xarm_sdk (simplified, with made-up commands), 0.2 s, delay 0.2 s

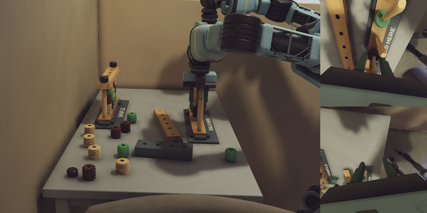R 606 -20 221, 0 1 -100, -65 -76 -1, 50. L 480 298 84, 0 0 -100, -86 -52 0, 35. Base. Camera -85 1475 504, 50 -81 -31, -85 -53 3
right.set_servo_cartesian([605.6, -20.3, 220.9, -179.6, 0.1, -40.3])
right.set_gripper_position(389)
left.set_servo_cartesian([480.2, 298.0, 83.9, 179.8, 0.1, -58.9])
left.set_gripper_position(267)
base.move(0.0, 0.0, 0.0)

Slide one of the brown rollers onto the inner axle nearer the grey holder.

right.set_servo_cartesian([605.5, -20.3, 221.1, -179.6, 0.1, -40.3])
left.set_servo_cartesian([479.5, 297.2, 81.7, 179.8, 0.0, -58.9])
left.set_gripper_position(169)
base.move(0.1, -0.2, 0.0)
